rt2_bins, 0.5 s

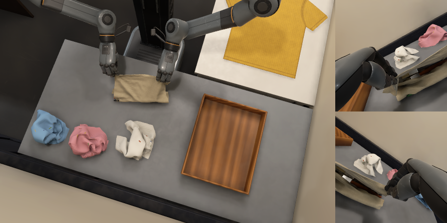R 421 15 136, 34 19 -92, 91 16 37, 0, tips 14 43 123, 23 46 123, 6 51 127, -13 48 121. L 385 205 129, 39 -10 -91, -91 -17 -37, 0, tips 17 -39 124, 24 -51 125, 6 -47 125, -13 -48 121. Base. Camera 721 349 1165, -19 -6 -98, -30 95 0

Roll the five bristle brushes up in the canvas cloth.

0 115 126 116 127 127 128 255 128 128 128 128 128 128 128 128 128 128 128 128 115 126 118 128 128 128 255 128 128 128 128 128 128 128 128 128 128 128 128 128 128 128
